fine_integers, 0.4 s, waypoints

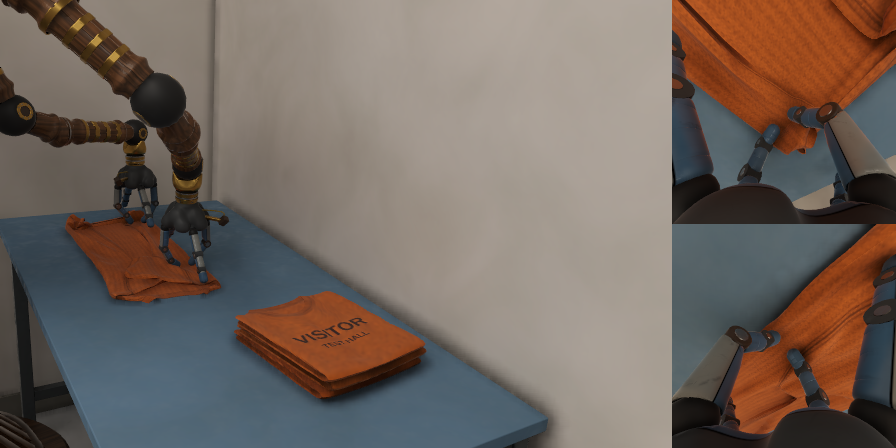R 590 -166 821, 2 9 -100, -98 17 0, 22, tips 0 -21 179, 144 0 160, 0 20 179, -146 0 157. L 655 250 822, -1 -5 -100, -99 17 0, 22, tips 0 21 179, 146 0 157, 1 -21 179, -146 0 157. Base. Camera -290 -1683 1489, 66 69 -30, 74 -67 7
58984,-16585,82095,-19742,23495,835,2191,0,-2102,17902,14358,2,15979,-45,2048,17901,-14616,3,15744,65533,25035,82172,19969,-23717,533,2224,0,2065,17908,14592,0,15742,146,-2119,17925,-14564,1,15729,0,0,0

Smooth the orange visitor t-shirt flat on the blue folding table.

58894,-16592,81752,-19750,23515,831,2967,0,-2205,17903,14649,2,15694,-23,2678,18163,-14589,3,15735,65814,26776,82051,20078,-23873,357,2267,0,2097,17927,14587,0,15748,-185,-2120,17894,-14570,1,15722,-2,-2,-1
